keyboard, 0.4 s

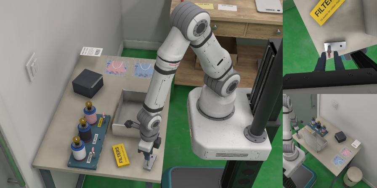R 29 1093 776, 1 100 1, 38 -1 93, 20. Base. Camera 1182, 0 70 72, 100 0 0

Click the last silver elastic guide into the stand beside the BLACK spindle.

> f10
